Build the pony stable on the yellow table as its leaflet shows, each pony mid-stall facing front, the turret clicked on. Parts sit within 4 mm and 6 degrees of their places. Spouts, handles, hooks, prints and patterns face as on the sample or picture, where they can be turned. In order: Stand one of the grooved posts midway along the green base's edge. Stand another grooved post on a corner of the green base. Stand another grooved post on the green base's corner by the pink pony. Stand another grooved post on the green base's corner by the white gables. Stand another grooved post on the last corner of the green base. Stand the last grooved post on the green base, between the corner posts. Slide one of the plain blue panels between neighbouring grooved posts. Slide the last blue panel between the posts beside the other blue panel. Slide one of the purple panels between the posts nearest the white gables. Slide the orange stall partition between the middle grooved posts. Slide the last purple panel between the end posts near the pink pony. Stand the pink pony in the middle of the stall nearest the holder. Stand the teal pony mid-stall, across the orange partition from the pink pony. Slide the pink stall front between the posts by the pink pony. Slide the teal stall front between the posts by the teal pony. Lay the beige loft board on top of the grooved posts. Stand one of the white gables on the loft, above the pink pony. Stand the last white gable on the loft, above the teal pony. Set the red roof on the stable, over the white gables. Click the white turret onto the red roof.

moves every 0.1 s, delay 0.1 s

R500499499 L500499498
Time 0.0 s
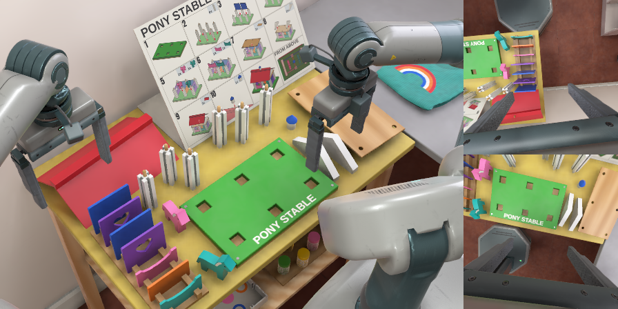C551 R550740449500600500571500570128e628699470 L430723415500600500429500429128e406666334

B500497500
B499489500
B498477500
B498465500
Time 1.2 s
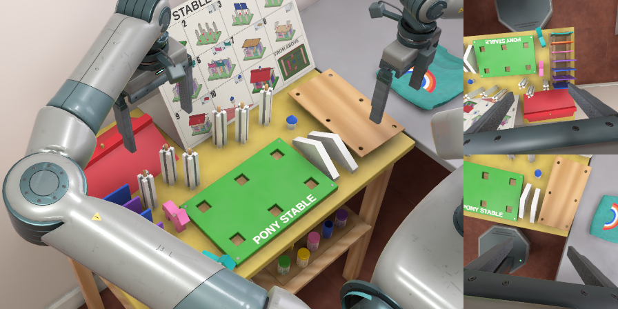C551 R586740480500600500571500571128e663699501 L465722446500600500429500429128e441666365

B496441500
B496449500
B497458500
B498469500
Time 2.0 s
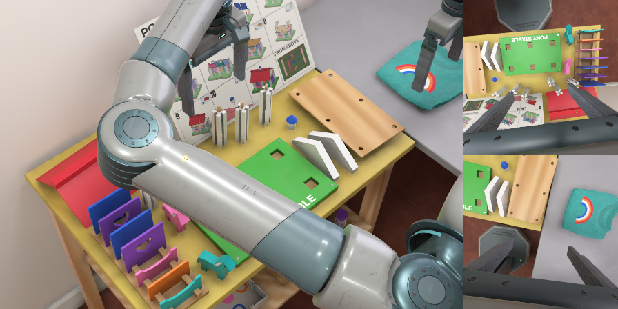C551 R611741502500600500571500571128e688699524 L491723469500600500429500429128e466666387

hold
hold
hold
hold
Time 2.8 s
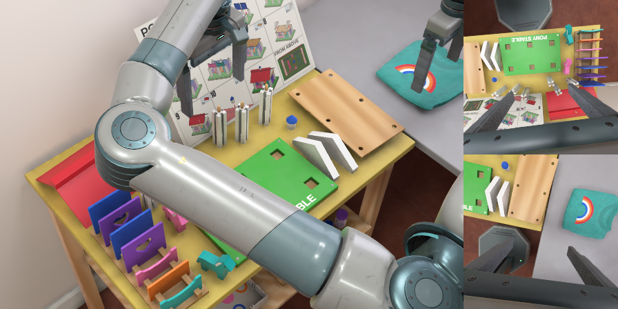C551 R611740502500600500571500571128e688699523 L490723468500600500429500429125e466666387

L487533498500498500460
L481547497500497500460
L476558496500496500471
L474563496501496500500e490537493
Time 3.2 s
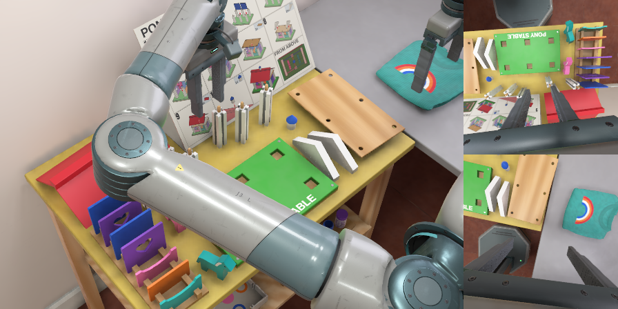C551 R611740502500600500571500571128e688699523 L487733468500600500431500428041e464671386

L474565496501496500500e491536492
L476562497501496500500
L482553497
L488540498
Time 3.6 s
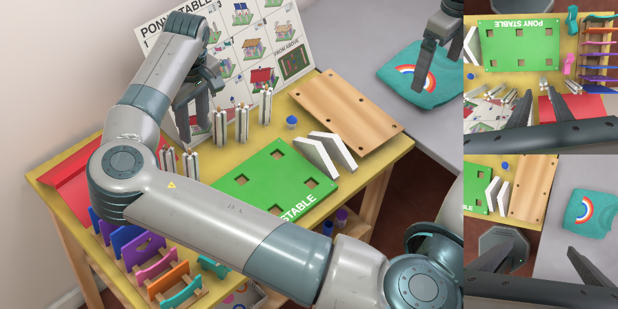C551 R611740502500600500571500571128e688698523 L479752467500600500434500425041e461682384

L493524498
hold
hold
L500500499500499500500
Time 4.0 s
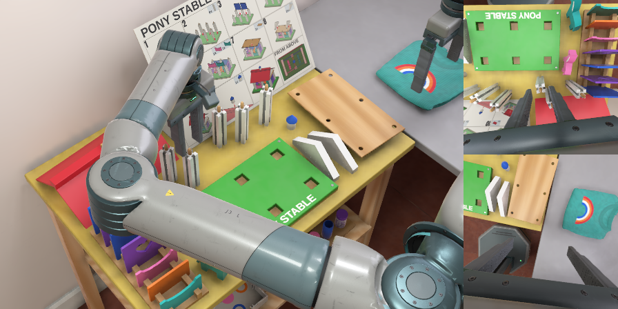C551 R611740502500600500571500571128e689698523 L476761467500600500435500424041e461688383

hold
R500499499
L500500499
L500506498
L500514498
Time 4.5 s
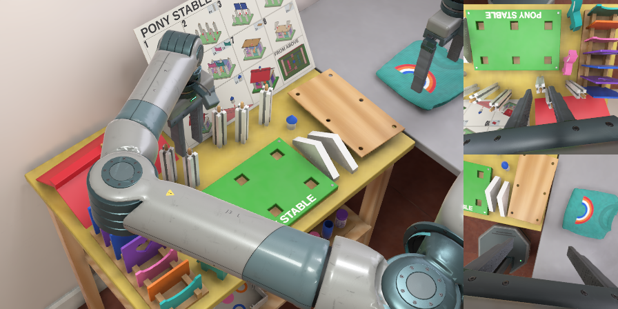C551 R611740502500600500571500571128e689698523 L476761467500600500435500424041e461688383

L500527499
L500535499501500501500
L500535499e501517503
L500527499e501512502
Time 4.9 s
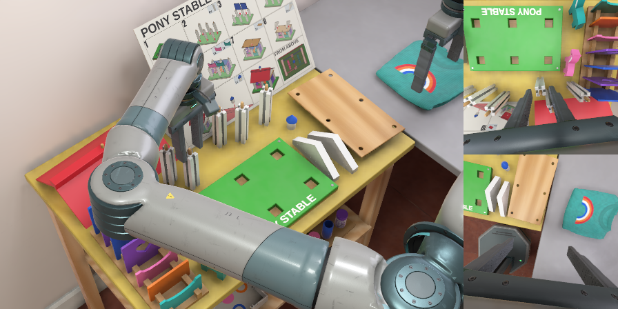C551 R611740502500600500571500571128e689698523 L476767467500600500435500424041e461692384

L500516498e501509502
L501507499e501506502
Le501502503
L500501499500499500460
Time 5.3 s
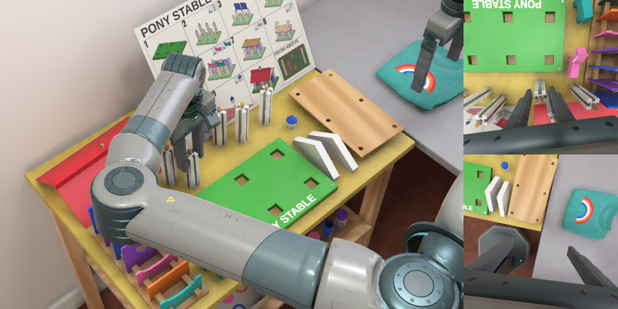C551 R611740502500600500571500571128e689698523 L476774467500600500435500424041e461695384

hold
hold
hold
hold
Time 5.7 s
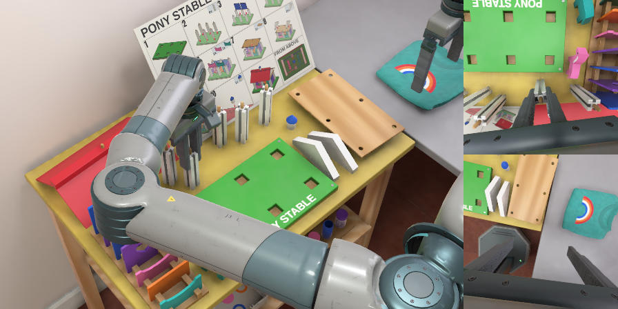C551 R611740502500600500571500571128e688699523 L476775467500600500436500423023e461695384

hold
hold
L500498498
hold
hold
L500498498
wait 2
R490500500500503500460 L501491498500501500500
R478502502500508500460 L504482497
R458506505500514500460e457503517 L514470493500503500500
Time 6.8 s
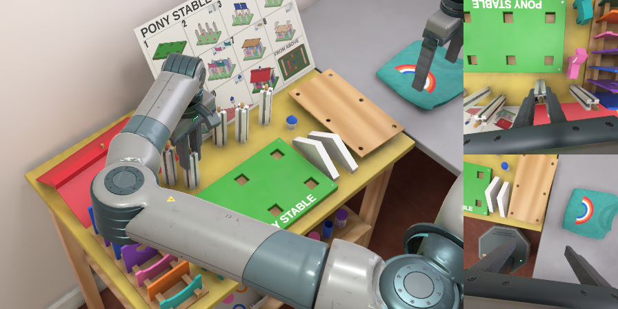C551 R610741502500600500572500570101e688699524 L476774467499600500436500423023e461695384

R442508507500520500460e443499520 L527463487500504499500
R430510509501524500465e432494520 L542465480500505499500
R425510509501526500500e427490517 L553471476500505499500
R423511510501527500500e426489513 L561482472500505500500
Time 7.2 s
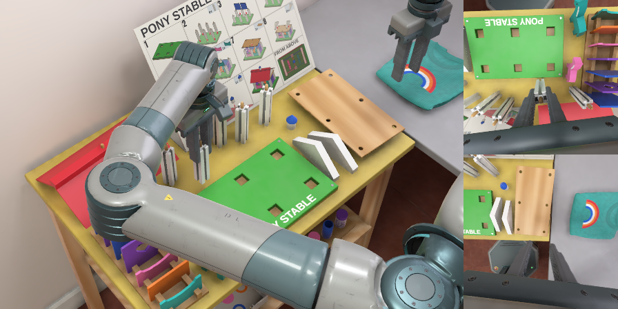C551 R593743505500600499584500554041e673699529 L485764463500600501433500426023e460690382

R422512511501527501500 L564490471500505500500
R421512511501527501500 L566496470499505499500
R421512511501527501500 L566499470499505499500
R421511511501527501500 L565505471499505499500
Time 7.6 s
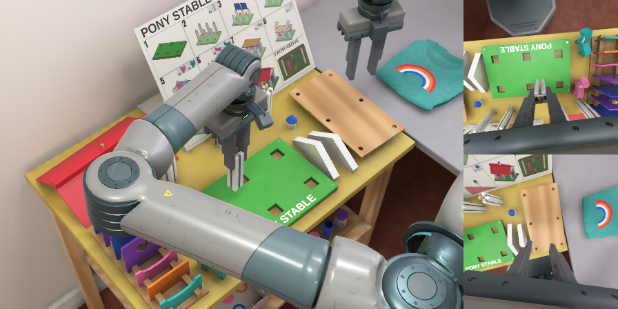C551 R569747509501600499596499527041e650697533 L504760455499600501429500430023e460686382

R421512511501527501500 L560511473499505499500
R422512510501527501500 L546517479
R422512510501527501500 L530519486500503499500
R423515510501527501500 L515515492
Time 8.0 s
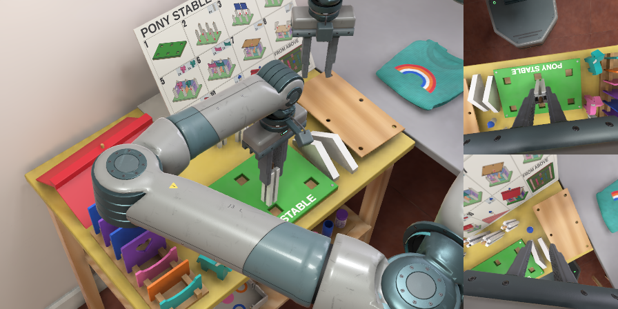C551 R545751512501600499600499499041e628699532 L521764447499600500426500433023e462688386

R427519510501527501500
R443523508501522501500 L503503498
R461524505501517501500
R480519502501510501500
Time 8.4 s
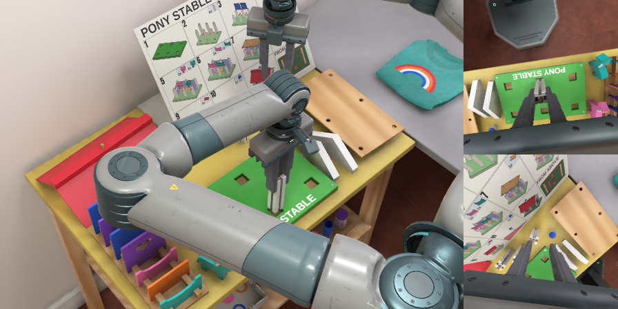C551 R523757516501600499596499472041e608701526 L523767446500600500425500434023e463691388

hold
hold
hold
hold
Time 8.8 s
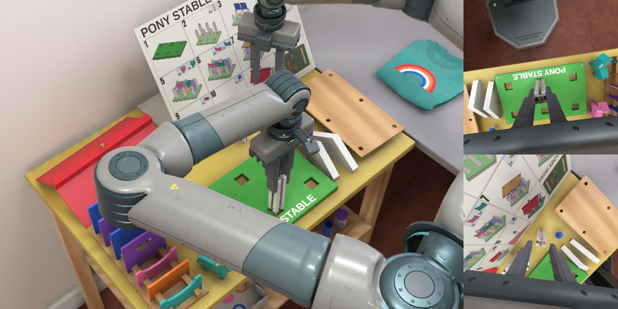C551 R520761516501600500594499466041e603703524 L524767446500600500425500434023e463691388

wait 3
R501498499
hold
hold
R501498499 L501504499
L501509499
L501513499
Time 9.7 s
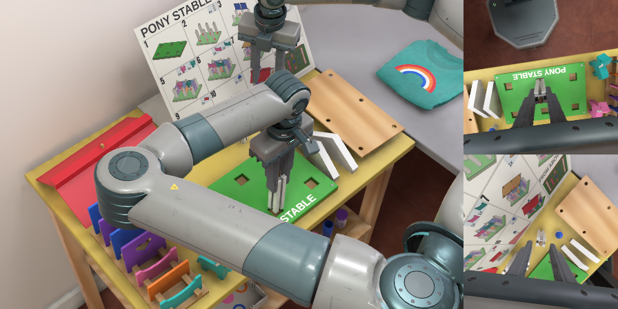C551 R520761516500600500594500466041e604703525 L524767446500600500425500434023e463691388

L501514499
L501515499
L501515499
L501512498
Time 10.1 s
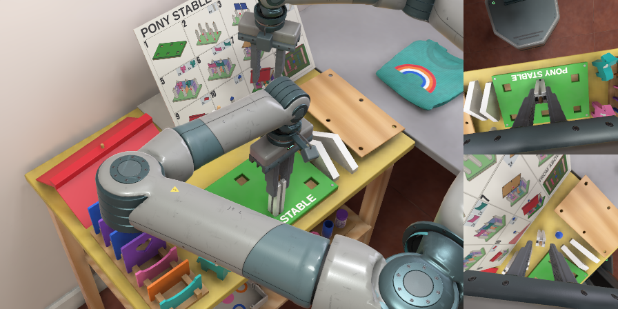C551 R520761516500600500594500466041e604703525 L524772446500600501425501434023e463694388

hold
hold
hold
R500506499
R500514499
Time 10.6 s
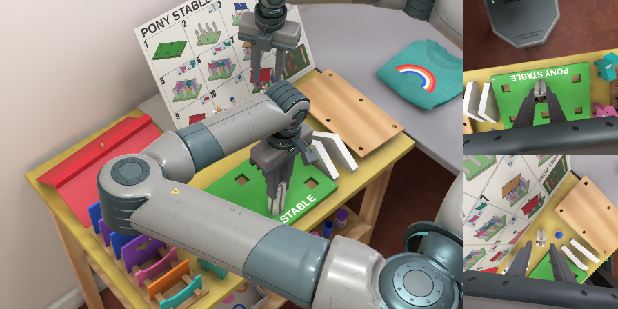C551 R520761516500600500594500466041e604703525 L524773446500600501425501434023e463695388

R501527499
R501535500
R501534500
R501527499
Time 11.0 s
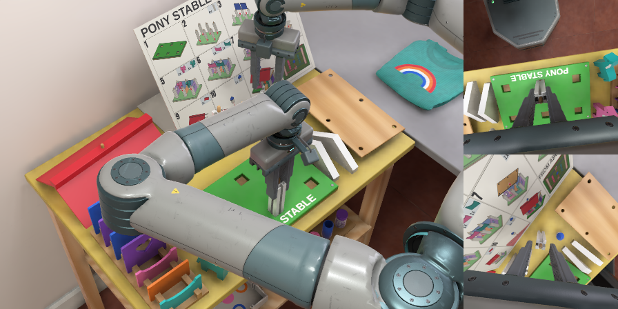C551 R520767516500600500594500466041e604707524 L524773446500600501425501434023e463695388

R500516499
hold
hold
R500500499500500501460 L500504498500500500513
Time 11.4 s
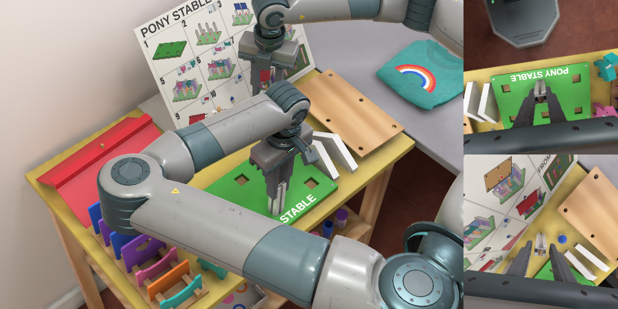C551 R520774516500600500594500466041e604711524 L524773446500600501425501434023e463695388

hold
hold
hold
L501498499
